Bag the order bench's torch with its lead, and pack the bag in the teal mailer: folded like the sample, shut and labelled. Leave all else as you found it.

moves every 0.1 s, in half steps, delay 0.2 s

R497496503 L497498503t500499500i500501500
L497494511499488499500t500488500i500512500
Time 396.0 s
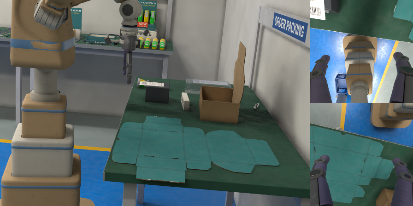C516 R485593665500600500484500599126t500426646i500574647e446495635 L481594752500600500516500401126t500575646i500426647e455517799

L495488527496470498500e501484534
L493484542494452500500t500489500i500511500e496468555
L492478556494436500500t500493500i500510500e490460569
L490476560492430500500t500494500i500511500e484458572
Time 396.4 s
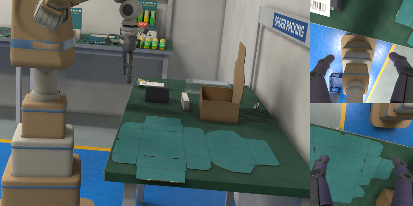C516 R486593665500600500484500599126t500426646i500574647e446495635 L480592756501600498531498405110t500564646i500437647e455515803

R497498500 L490476563492426500500t500495500i500511500e479458571
L490476563492426500500t500494500i500511500e482474569
L490476560492426500500t500493500i500511500e486490567
L490476563493424501500t500493500i500511500e480488564
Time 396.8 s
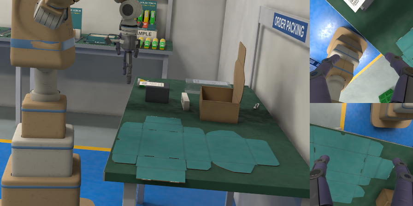C516 R485593665500600500484500599126t500426646i500574647e446495635 L479588769504600494574493433091t500556646i500449647e452506819

L492476562494426500500t500492500i500511500e475484558
L490476560493426498500t500492500i500510500e476490557
L490476560492428500500t500492500i500505500e472488553
L492476562492426500500t500492500i500504500e464484549
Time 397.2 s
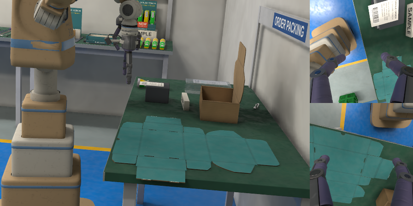C516 R485593665500600500484500599126t500426646i500574647e446495635 L478583782509599491598489484069t500547646i500461647e447503834

L492476562493426501500t500492500e467490544
L490476560494424500500t500498499i500506499e467490541
L490476560494424500500t500491498i500518496e462482535
L490476560493428498500t500496499i500506499e462486532
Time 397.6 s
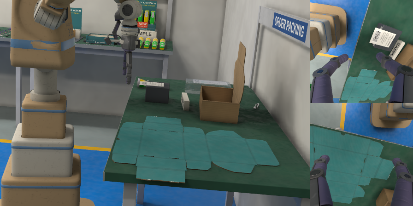C516 R485593665500600500484500599126t500426646i500574647e446496635 L476578795514599492592490539055t500538646i500466647e440500846

L492476562492426500500t500488498i500512497e458482531
L492478562492426500500t500501501i500490502e461484525
L493476561493426498500t500502501e461484520
L492476559494426500500e463486515
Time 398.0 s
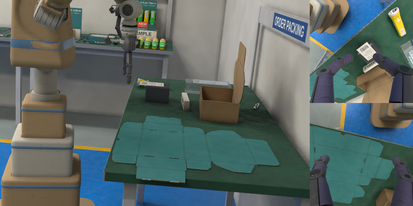C516 R485593665500600500484500599126t500426646i500574647e446495635 L475574808519598495557493582035t500529645i500478645e430496854

L490476558494426500500e470492514
L492478553494434500500e478498515
L494482544494446500500e481496509
L496488528497466500500e487492501
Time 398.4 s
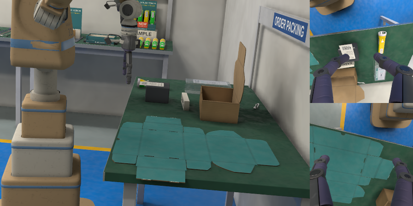C516 R485593665500600500484500599126t500426646i500574647e446496635 L474569821521598501505498600049t500533646i500467647e422494858

L497494511499486499500
hold
hold
hold
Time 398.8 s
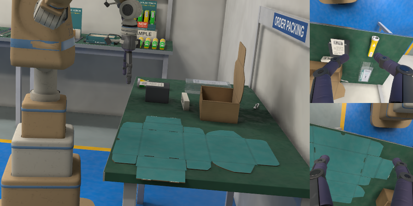C516 R485593665500600500484500599126t500426646i500574647e446495635 L473567826521598503484500599049t500533646i500467647e418493860

hold
hold
L496496501
hold
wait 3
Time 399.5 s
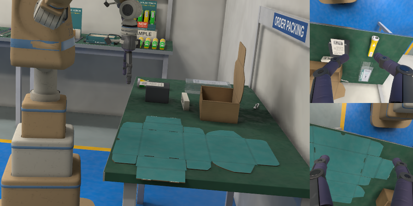C516 R485593665500600500484500599126t500426646i500574647e446495635 L473567826521598503485500599049t500533646i500467647e418493860

R499496496499502499500
R499492490500504497500
R498488483502508496500
R498486474502512496500
R498486469503514494500e474498483
R497484464503516492500e465498480
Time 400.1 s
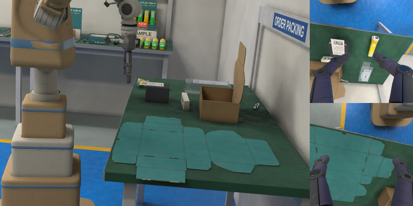C516 R486591663502600500487500599126t500426646i500574647e444496633 L473567826521598503485500599049t500533646i500467647e418493860

R495482462503518492500e461504476
R490484460505520493500e459512470
R488486460507522493500e456516467
R486490461510522493500e453520467
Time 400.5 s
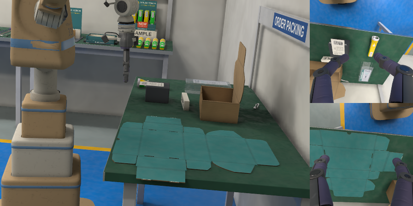C516 R486589655507600503499497600126t500426646i500574647e436496627 L473567826521598503485500599049t500533646i500467647e418493860

R483496464512522492500e452528465
R481502471513522493500
R481506479517520495500
R484512488519518497500
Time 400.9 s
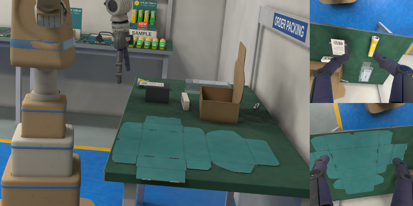C516 R483587647513599509516489598126t500426646i500574647e425502619 L473567826521598503485500599049t500533646i500467647e418493860

R485516498519514497500e470558468
R487520512521512497500e477570466
R490522525523508498500e487572471
R494522535521502499500e501570477
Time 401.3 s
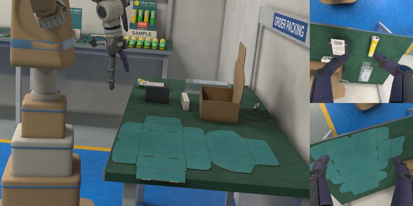C516 R480590644518596521528474593126t500426646i500574647e416512611 L473567826521598503485500599049t500533646i500467647e418493860

R498522545521498499500e512576481
R502518552520492501500e525570485
R504514561517488501500e536562492
R507508564513486499500e544556498
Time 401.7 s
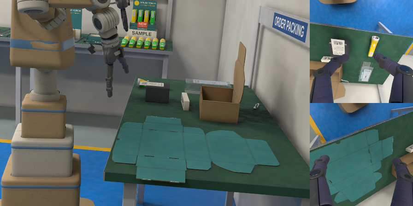C516 R480595651520591537530459586126t500426646i500574647e415528606 L473567826521598503485500599049t500533646i500467647e418493860

R507504564510482499500e551544502
R506498563504480499500e556528508
R507494558500478497500
R506492551497478497500e560512515
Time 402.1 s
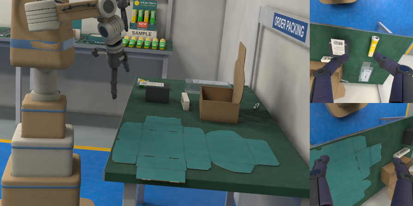C516 R481598665515586548521450584126t500426646i500574647e423540605 L473567826521598503485500599049t500533646i500467647e418493860

R508488541493478495500e557494518 Le503498500
R509484533487478495500e557480521 L496498501
R508480523482478492500e554470524
R508480514479482492500e547460525
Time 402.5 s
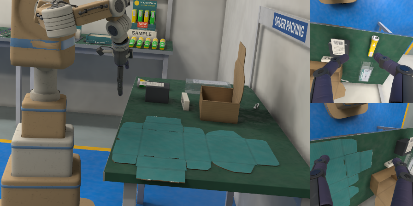C516 R483597676509587548506451587126t500426646i500574647e435542608 L473567826521598503485500599049t500533646i500467647e418493860

R510480505479486492500e537456523
R510476496478488491500e530456521
R510476488478490491500e523454522
R509476483478494491500e515448522
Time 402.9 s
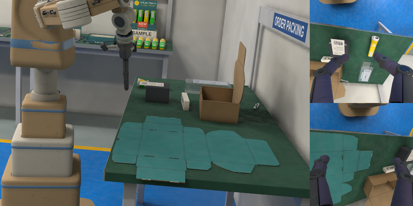C516 R485594678508593536491464593126t500426646i500574647e445534613 L473567826521598503485500599049t500533646i500467647e418493860

R511474479478496491500e510452520
R509474478479498492500e508456520
R507476478480500494500e504460516
R507476478482500492500e499462514
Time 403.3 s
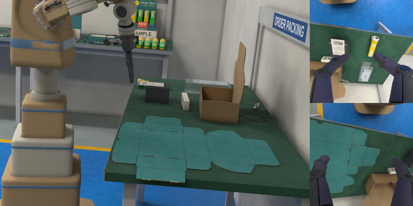C516 R488589674513597521484481597126t500426646i500574647e448524617 L473567826521598503485500599049t500533646i500467647e418493860

R505478479485500492500e498468513
R504480480487502495500e498474510
R502484485492502497500e498480510
R500488492494500497500e498486507
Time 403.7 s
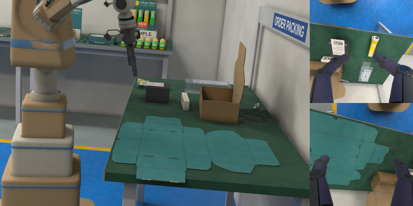C516 R490585669518598508483495598126t500426646i500574647e447516620 L473567826521598503485500599049t500533646i500467647e418493860

R499492496496500498500
hold
hold
hold
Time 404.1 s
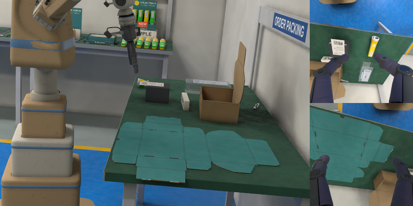C516 R491583666520598504484500599126t500426646i500574647e447513621 L473567826521598503485500599049t500533646i500467647e418493860

hold
hold
R496494501
R494494503
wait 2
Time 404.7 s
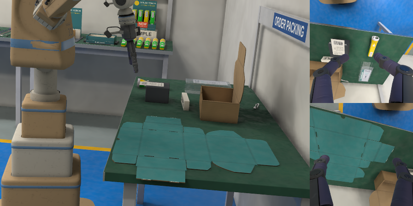C516 R491582666520598503484500599126t500426646i500574647e447513621 L473567826521598503485500599049t500533646i500467647e418493860

hold
B500504495
B500515481
B501529464
B502539451
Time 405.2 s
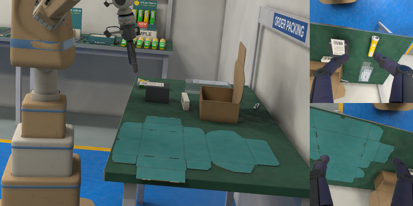C516 R490582666520598503485500599126t500426646i500574647e446513621 L473567825521598503485500599049t500533646i500467647e418493860

B503541449
B502535457
B501521474
hold
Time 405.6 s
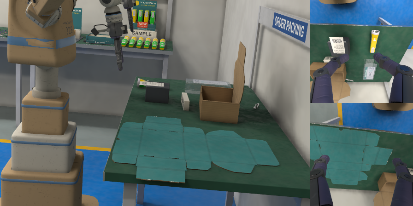C516 R478582670521598500498500600126t500426646i500574647e428513631 L481567831521598500498500600049t500533646i500467647e432493872

hold
hold
hold
hold
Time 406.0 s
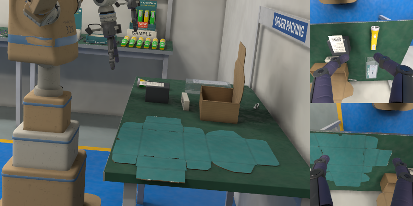C516 R474582671520598500503500600126t500426646i500574647e422513634 L485567831521598499503500600049t500533646i500467647e437493874

hold
hold
hold
R497500500 L497500500
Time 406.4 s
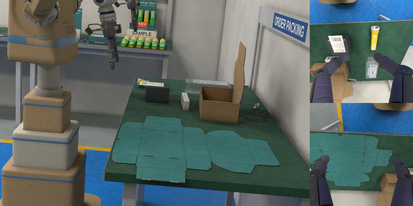C516 R474582671520598500502500600126t500426646i500574647e422513634 L485567831521598499503500600049t500533646i500467647e437493874

R499510501e501510501 L499510501e518530505
R497524503e503524503 L499526501e531558510
R497536503e504538502 L497540503e531570510
R499546501e506544500 L497548503e524564505
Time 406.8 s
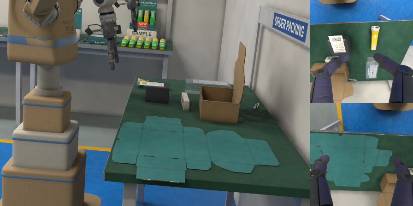C516 R474584671521598500502500600126t500426646i500574647e422514634 L485568831521598499503500600049t500533646i500467647e438495875

R499546501e506544500 L499546501e513554502
R497544500e506544500 L497544500e507546499
R497540500e504542499 L497540500e504542499
R499536501e504540502 L499536501e504540499
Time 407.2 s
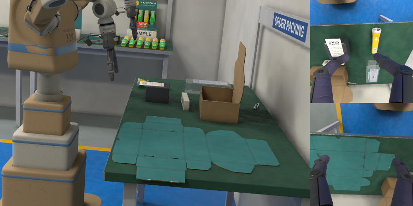C516 R474594671520598499502500600126t500426646i500574647e423523634 L485578831521598499503500600049t500533646i500467647e443509877

R497534503e504538502 L499536501e504540499
R497538503e504538502 L497538503e504540499
R499536501e504538502 L496536501e504540499
R499534501e504538502 L497534500e504540499
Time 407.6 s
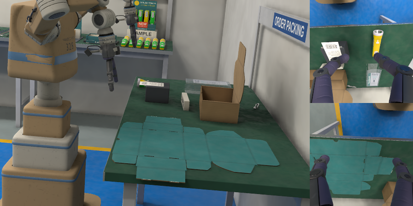C516 R474603671520598500502500600126t500426646i500574647e423532634 L485587831521598499503500600049t500533646i500467647e444518877

R497534500e503538500 L499536501e504540499
R496530501e501538501 L497532503e501538499
R497516503e501528501 L496518501e497528497
hold
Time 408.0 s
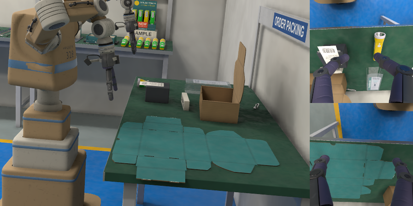C516 R474611671520598500502500600126t500426646i500574647e423541633 L485596831521598499503500600049t500533646i500467647e444527877

hold
L499498501
hold
hold
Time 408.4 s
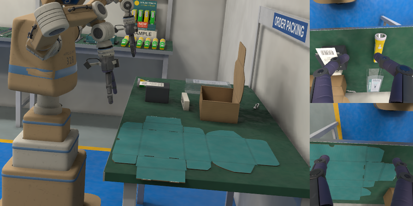C516 R474613671521598500502500600126t500426646i500574647e423544634 L485598831521598499503500600049t500533646i500467647e443530877

L515518522500498494500t500503500i500497500e495506513
R497498500 L533540545500496489500e488512525
L550560566499496484500e486524535
L559572576499494482500e492544545
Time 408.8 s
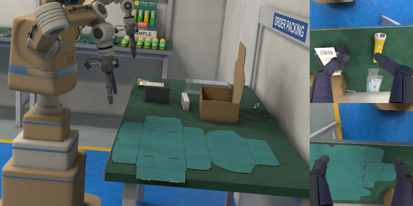C516 R474613671520598500502500600126t500426646i500574647e423544634 L486600833522597500502500600050t500534646i500467647e443530878

L555566572499494482500e500552544
L541550557501496483500e500544533
L521526532
L505508512
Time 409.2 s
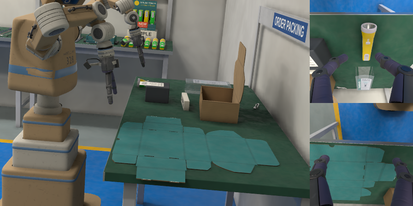C516 R474613671520598500502500600126t500426646i500574647e423544634 L498614847533594500498500600055t500536646i500464647e441538887

hold
hold
L500516500499500496500
L503534500500502492500
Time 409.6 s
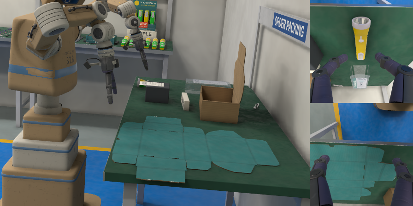C516 R474613671520598500502500600126t500426646i500574647e423544633 L501617851537593501498500600055t500536646i500464647e441541889

L503550500500504489500
L503560500501506486500e510552520
L501558501499504487500e508556520
L501554501499504490500e506552516
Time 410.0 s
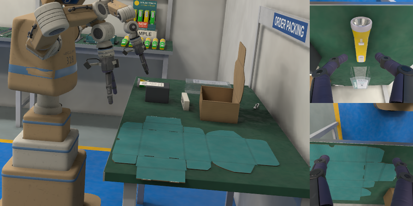C516 R474613671520598500502500600126t500426646i500574647e423544634 L502624851542591501499500600055t500536646i500464647e442546891

L501544501500502492500e508548512
L500534500e508532506
L500526500500500497500e504520504
L500520500e503514503
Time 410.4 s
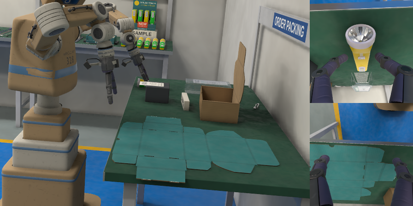C516 R474613671520598500502500600126t500426646i500574647e423544634 L503636851549587500502500600055t500536646i500464647e443557895

L499510499499500499500e503508500
L497502500e501500499
hold
hold
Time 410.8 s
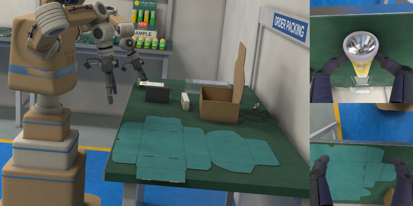C516 R474613671520598500502500600126t500426646i500574647e423544633 L504641851550587499502500600055t500536646i500464647e444560895

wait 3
L499496499
hold
hold
L500498500
hold
Lt500495500i500505500
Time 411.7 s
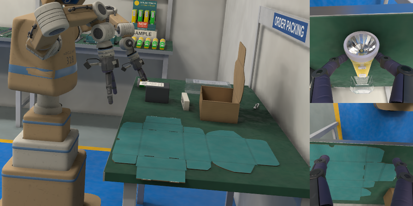C516 R474613671520598500502500600126t500426646i500574647e423544634 L504641851550587499502500600055t500536646i500464647e444560895

hold
Lt500495500i500505500
Lt500495500i500505500
Lt500495500i500505500
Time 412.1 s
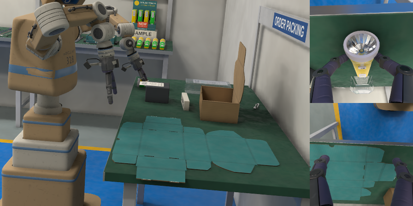C516 R474613671520598500502500600126t500426646i500574647e423544634 L504641851550587499502500600049t500533646i500467647e444560895

Lt500495500i500505500
Lt500495500i500505500
Lt500495500i500505500
Lt500498500i500505500
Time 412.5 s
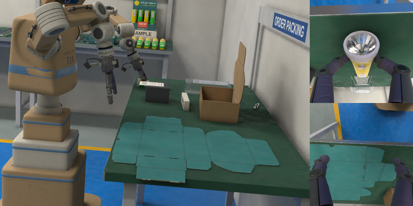C516 R474613671520598500502500600126t500426646i500574647e423544634 L504641851550587499502500600038t500527646i500472647e444560895

Lt500496499i500508498
Lt500487496i500520493
Lt500478491i500531486
Lt500477490i500532485
Lt500476490i500533485
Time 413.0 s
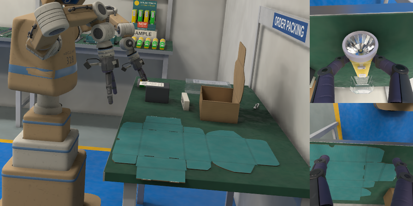C516 R474613671520598500502500600126t500426646i500574647e423544634 L504641851550587499502500600032t500525646i500476647e444560895

Lt500477491
hold
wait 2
L500488500
L506480500
